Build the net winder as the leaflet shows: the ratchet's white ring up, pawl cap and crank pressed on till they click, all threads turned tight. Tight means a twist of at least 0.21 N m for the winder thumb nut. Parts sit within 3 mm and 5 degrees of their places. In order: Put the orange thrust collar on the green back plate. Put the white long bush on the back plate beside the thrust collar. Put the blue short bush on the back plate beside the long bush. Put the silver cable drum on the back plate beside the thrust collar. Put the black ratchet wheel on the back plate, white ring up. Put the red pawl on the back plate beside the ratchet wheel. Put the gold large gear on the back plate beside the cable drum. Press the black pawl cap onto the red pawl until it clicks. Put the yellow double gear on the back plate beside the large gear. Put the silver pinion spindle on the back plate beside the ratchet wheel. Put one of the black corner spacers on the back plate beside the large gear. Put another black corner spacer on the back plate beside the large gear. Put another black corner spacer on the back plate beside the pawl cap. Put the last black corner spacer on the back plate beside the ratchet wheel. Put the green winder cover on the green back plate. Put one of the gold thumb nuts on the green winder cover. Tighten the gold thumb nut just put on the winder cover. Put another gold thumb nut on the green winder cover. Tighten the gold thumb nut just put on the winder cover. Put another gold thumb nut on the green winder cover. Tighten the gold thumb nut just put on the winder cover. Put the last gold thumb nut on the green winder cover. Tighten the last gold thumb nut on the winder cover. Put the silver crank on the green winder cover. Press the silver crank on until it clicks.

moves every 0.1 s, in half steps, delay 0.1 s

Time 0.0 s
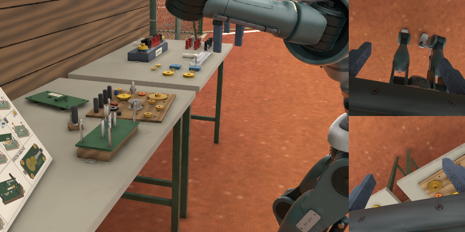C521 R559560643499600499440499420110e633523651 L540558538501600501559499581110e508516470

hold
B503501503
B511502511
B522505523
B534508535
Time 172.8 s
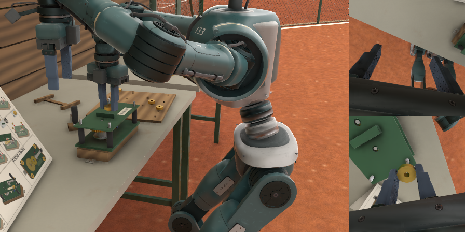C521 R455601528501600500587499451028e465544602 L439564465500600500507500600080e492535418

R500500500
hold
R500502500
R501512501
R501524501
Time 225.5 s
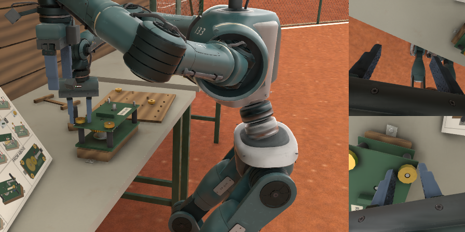C521 R433613534499600500405499470038e465546601 L439564465500600500507500600080e492535418

R500500500500378500500
R500500500500378500500
R500500500501378499500
R500500500501380499500
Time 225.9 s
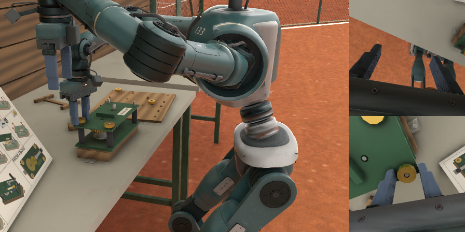C521 R433612534499600500463499407038e465548602 L439564465500600500507500600080e492535418

R500500500501380499500
R500500500501378499500
R500500500501388499481
R500500500500428500500
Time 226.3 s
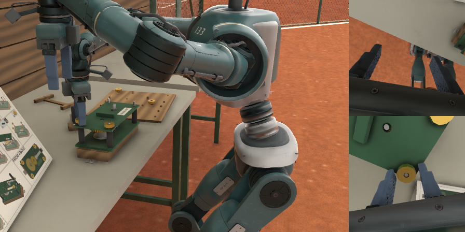C521 R433612534500600500549500413038e464550602 L439564465500600500507500600080e492535418

R500502500500472500500
hold
R501500499500508500500
R501500499499550499500e501490501
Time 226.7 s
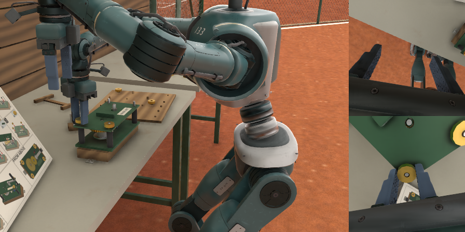C521 R433612534499600500574501433028e464550602 L439564465500600500507500600080e492535418

R501500499500594500500
R501500499500616500500
R501500499499622501500
R501500499499622501500
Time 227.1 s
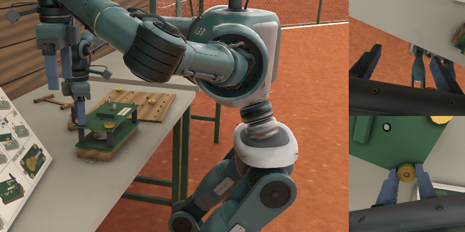C521 R433612534500600500527500404028e465548601 L439564465500600500507500600080e492535418

R501500499499622501500
R501500499499620501500
R501500499499620501500
R501500499499620501500
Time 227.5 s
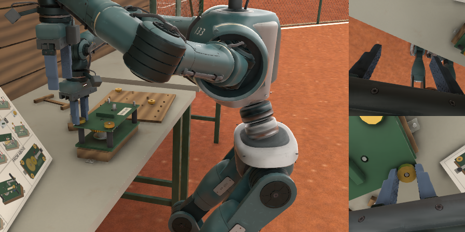C521 R433613534500600500442500418028e465547601 L439564465500600500507500600080e492535418

R501500499499622501500e501486499
R501500499499620501500
R501500499499622501500
R501500499500622503500
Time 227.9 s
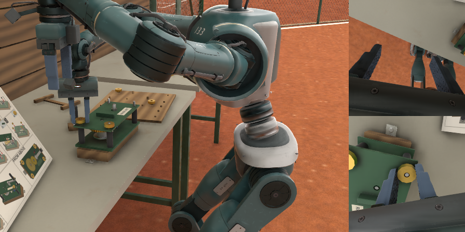C521 R433613534500600500400500493028e465545601 L439564465500600500507500600080e492535418

R501500499500622503500
R501500499500620503500
R501500499500622503500
R501500499499622501500e501482493
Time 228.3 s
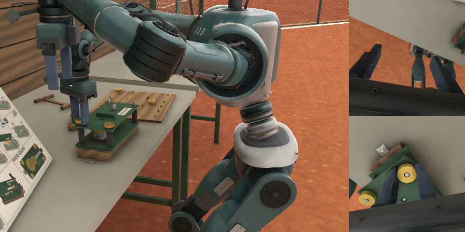C521 R433613534500600500431500573028e465544600 L439564465500600500507500600080e492535418

R501500499500622500500
R501500499500620500500
R501500499500620500500
R501500499500620500500
